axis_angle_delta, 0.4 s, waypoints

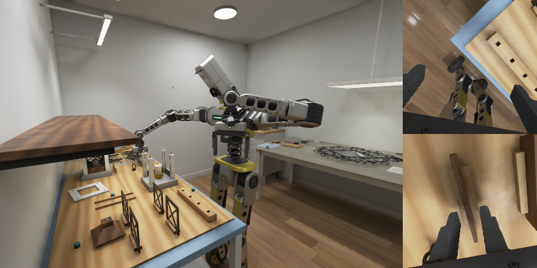R 447 -529 48, 0 0 -100, -100 0 0, 26. L 327 351 291, 0 0 -100, 56 -83 0, 110. Base. Camera 790 860 486, -54 -83 -17, -84 55 -1

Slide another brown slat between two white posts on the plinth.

right position: 0.0 -0.1 0.0; gripper: 0.6
left position: 0.0 0.0 0.0
base: 0.0 0.0 0.0
